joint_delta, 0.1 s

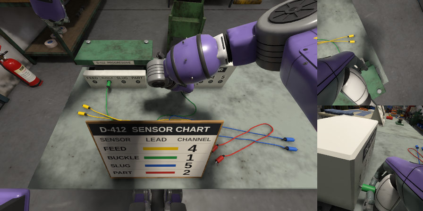R joints 114 12 -122 93 -115 97 10, 520 -108 39, 42 -3 -91, -8 -100 0, 2, tips 18 34 106, 19 57 107, 6 45 63, -10 44 55. L joints 141 48 -106 94 -99 93 51, 593 314 320, 80 31 -51, 57 -13 81, 72, tips 15 12 123, 15 -106 124, 6 -43 74, -10 -40 66. Torso joints 441. Base. Head 0 59. Camera 150 0 489, 51 0 -86, 0 -100 0

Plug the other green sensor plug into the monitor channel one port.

R498495501482499497495498t503518490i504483489m500500500r500500500 L499499500498500499499500t500500500i500500500m500500500r500500500 B500500500
